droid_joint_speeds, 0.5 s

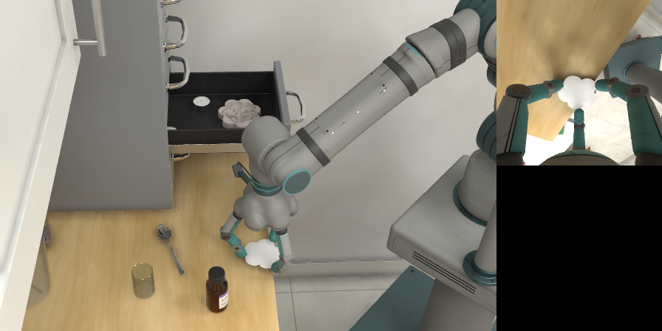R joints -67 12 17 94 0 57 -157, 293 463 19, -1 -1 -100, -72 -70 1, 70, tips 0 -46 179, 39 22 179, -39 22 179. Camera -288 1202 1092, 48 -57 -67, -75 -66 2

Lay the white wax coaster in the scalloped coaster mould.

[-0.01, -0.04, 0.01, 0.04, 0.00, -0.01, 0.02, 0.59, 0.000, -0.012, 0.001, 0.011, 0.006, 0.001, -0.010, 0.006, 0.001]
